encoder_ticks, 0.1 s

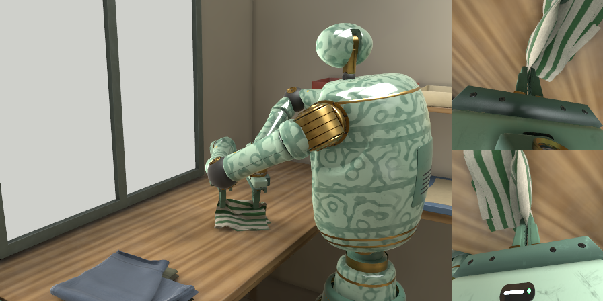R joints 99 16 -122 104 96 -77 72, 433 -78 63, 10 -10 -99, 69 -71 14, 4. L joints 68 9 -74 76 87 -102 -42, 527 -2 72, 9 -10 -99, -69 71 -13, 4. Torso joints 282. Base. Camera -359 1367 685, 52 -82 -25, -85 -53 -1
3175,2225,659,3231,3139,1176,2864,4,2825,2149,1211,2914,3039,887,1567,4,282,0,0,2048

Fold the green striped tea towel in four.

3155,2239,650,3203,3110,1188,2837,0,2817,2097,1215,2816,2991,946,1503,0,282,0,0,2048
